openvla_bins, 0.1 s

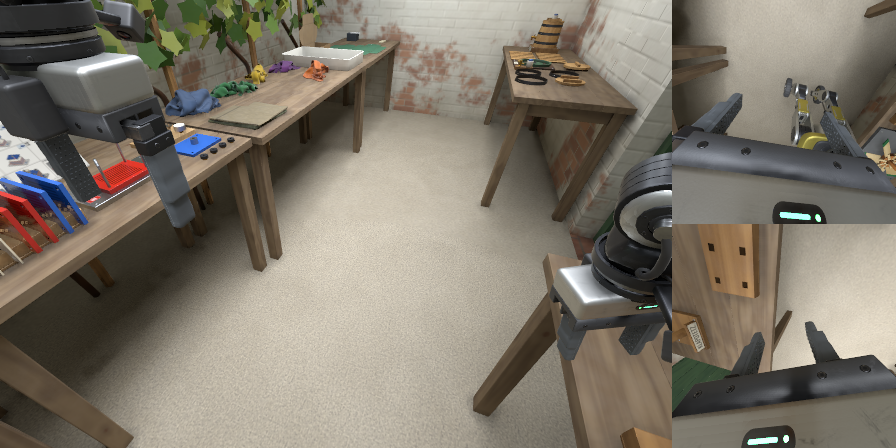R 313 144 358, 24 78 58, -97 17 17, 58. L -197 -24 287, 0 77 63, 94 21 -26, 110. Base. Camera 539, 0 -77 -63

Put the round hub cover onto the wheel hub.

128 128 128 128 128 128 134 128 128 128 128 128 128 255 128 128 128
